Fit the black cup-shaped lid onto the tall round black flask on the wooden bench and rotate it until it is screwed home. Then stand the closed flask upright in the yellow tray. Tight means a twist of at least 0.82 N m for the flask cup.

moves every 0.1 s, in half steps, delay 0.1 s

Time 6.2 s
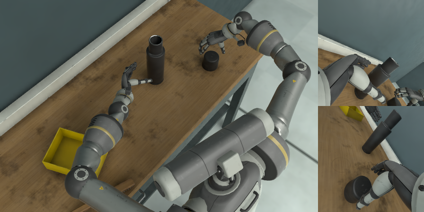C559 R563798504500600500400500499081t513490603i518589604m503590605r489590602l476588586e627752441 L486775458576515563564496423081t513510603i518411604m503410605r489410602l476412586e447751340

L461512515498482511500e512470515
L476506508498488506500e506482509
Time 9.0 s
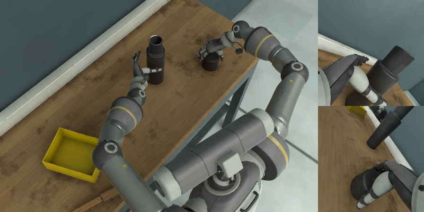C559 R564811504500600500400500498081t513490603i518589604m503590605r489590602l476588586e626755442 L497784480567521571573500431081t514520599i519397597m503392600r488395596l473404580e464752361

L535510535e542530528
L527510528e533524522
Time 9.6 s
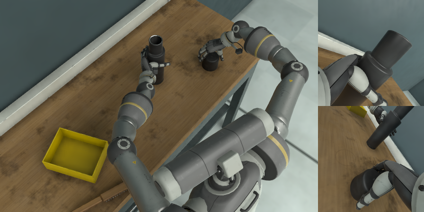C559 R564811504500600500400500498081t513490603i518589604m503590605r489590602l476588586e626754442 L504786488567521571573500431081t514520599i519397597m503392600r488395596l473404580e474759367

hold
hold
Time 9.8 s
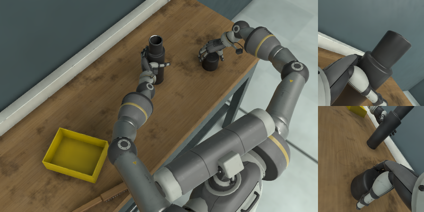C559 R564811504500600500400500498081t513490603i518589604m503590605r489590602l476588586e626754442 L504786488567521571573500431081t514520599i519397597m503392600r488395596l473404580e475759367

hold
Rt500503501i500497501m500497500r500497500l500498501 Lt499483505i498517508m500522505r502518506l504510507
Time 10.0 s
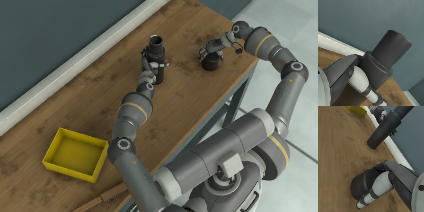C559 R564811504500600500400500498081t513490603i518589604m503590605r489590602l476588586e626754442 L504786488567521571573500431081t514520599i519397597m503392600r488395596l473404580e475759367

Rt500505501i500495501m500495500r500495500l500497502 L500500500t499482505i498518508m500523505r502520506l504511507
Rm500495500r500495500 Lt499484504i499511505m500519503l503509506
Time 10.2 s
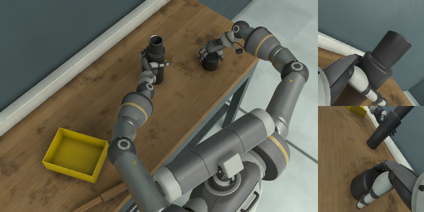C559 R564811504500600500400500498081t513491604i518588605m503588605r490588602l476587586e626754442 L504786488567521571573500431081t513512602i519404601m503403604r489404599l475409584e475759367

Rt500502500i500495500m500495500r500495500 Lt500496502r500508501
Ri500495500m500495500r500495500l500497502 Lm500505500r500507501
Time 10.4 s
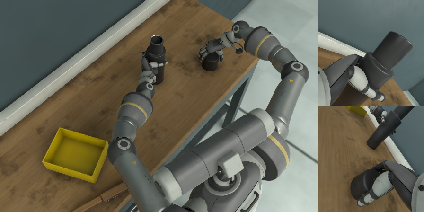C559 R564811504500600500400500498077t513494604i518584605m503585605r490585602l476585587e626754442 L504786488567521571573500431081t513507603i518409603m503414605r489414602l477415587e475759367

Rt500499500i500495500m500495500r500495500l500496502 Lm500505500r500507501l500503502
Ri500495500m500495500r500495500 Lm500505500r500506500
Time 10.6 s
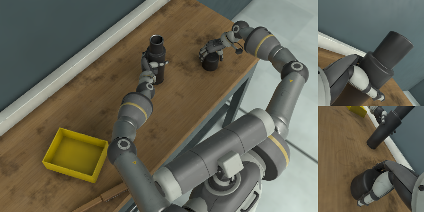C559 R564811504500600500400500498074t513494604i518580605m503582605r490581602l476584588e626754442 L504786488567521571573500431081t512507604i518409603m503417605r489418602l477415587e475759367

Ri500495500m500495500r500495500l501497501 Lm500505500r500505500l500503502
Ri500501500m500495500r500495500l501497501 Lm500505500r500499500l500499499
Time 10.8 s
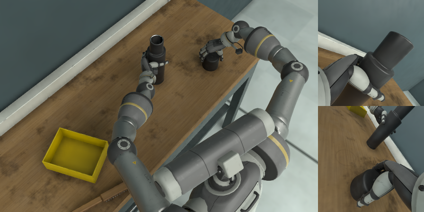C559 R564811504500600500400500498074t513492604i518578605m503579605r490579602l476581589e626754442 L504786488567521571573500431080t512507604i518409604m503420605r489421602l477417588e475759367

Rt500506501i500499500m500501500r500495500l500495502 Lm500505500
Rt500512502i500496500m500499500r500497500l500495502 Lm500505500
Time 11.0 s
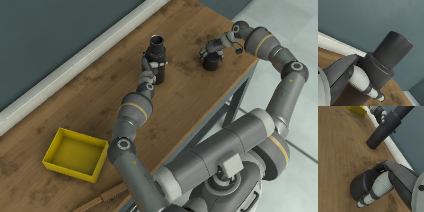C559 R564811504500600500400500498074t513492604i518579605m503578605r490575602l477579590e626754442 L504786488567521571573500431079t512508604i518410604m503423605r489421602l477417588e475759367

Rt500513502i500494500 Lt500490502i499509503m500501500r500501500l500502501
Ri500494501m500496500r500498500 Lt501475503i499516504m500505500r500502500
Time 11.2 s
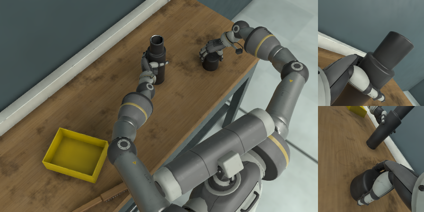C559 R564811504500600500400500498070t513496605i518578605m503579605r490574602l477576591e626754442 L504786488567521571573500431079t512508604i518410604m503423605r489420602l477417588e475759367

Ri500493501m500495500l500499500 Lt502460500i499522504m500509499r500504500l500503501
Lt502458499i500522503m500510499r500505500
